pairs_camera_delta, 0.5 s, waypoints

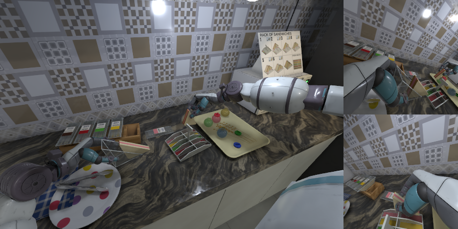R 103 -6 770, -64 76 9, -46 -48 75, 6, tips 22 39 153, 24 75 155, 9 56 79. L -237 153 567, 78 27 57, 38 52 -76, 51, tips 21 -21 153, 30 -93 155, 6 -93 155. Base. Head -34 35. Camera 596, 0 -82 -57

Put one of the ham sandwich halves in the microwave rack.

R: position x=+1 y=+43 z=+30 rotation rx=-3.0 ry=-1.8 rz=+2.0 grip=-6 thumb thumb_x=+1 thumb_y=+6 thumb_z=-1 index index_x=+1 index_y=-6 index_z=-2 middle middle_x=+0 middle_y=+0 middle_z=+0 | L: position x=+0 y=+0 z=+0 rotation rx=+0.0 ry=+0.1 rz=-0.1 grip=-14 thumb thumb_x=+4 thumb_y=-39 thumb_z=-11 index index_x=+0 index_y=+26 index_z=-6 middle middle_x=+0 middle_y=+14 middle_z=-3 | base forward=+0 left=+0 turn_left=+0.0
